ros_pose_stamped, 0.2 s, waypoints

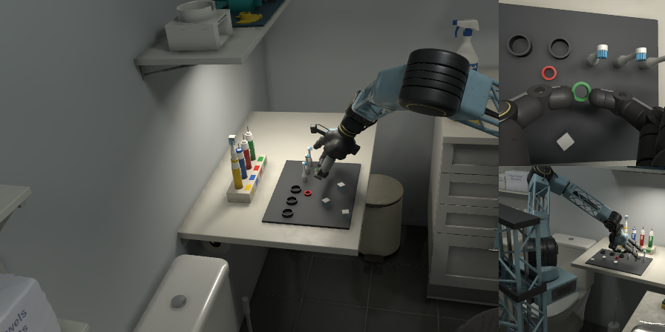R 741 78 907, 52 9 -85, 32 -94 9, 16, tips 0 -21 158, 30 108 170, 0 18 160, -30 106 171. Base. Camera 35 1268 1800, 55 -65 -52, -81 -58 -12
pose: {position: {x: 0.7406, y: 0.0778, z: 0.9068}, orientation: {x: 0.946, y: 0.170, z: 0.274, w: 0.001}}
gripper: {position: 0.0159}
thumb: {thumb_x: 0.0000, thumb_y: -0.0212, thumb_z: 0.1580}
index: {index_x: 0.0303, index_y: 0.1082, index_z: 0.1699}
middle: {middle_x: 0.0000, middle_y: 0.0180, middle_z: 0.1600}
ring: {ring_x: -0.0303, ring_y: 0.1058, ring_z: 0.1710}
base: {forward: 0.0000, left: 0.0000, turn_left: 0.000}

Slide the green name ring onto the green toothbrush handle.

pose: {position: {x: 0.7673, y: 0.0702, z: 0.9417}, orientation: {x: 0.941, y: 0.199, z: 0.274, w: -0.007}}
gripper: {position: 0.0011}
thumb: {thumb_x: 0.0000, thumb_y: -0.0192, thumb_z: 0.1570}
index: {index_x: 0.0303, index_y: 0.1095, index_z: 0.1691}
middle: {middle_x: 0.0000, middle_y: 0.0139, middle_z: 0.1577}
ring: {ring_x: -0.0303, ring_y: 0.1044, ring_z: 0.1720}
base: {forward: -0.0001, left: 0.0000, turn_left: 0.000}
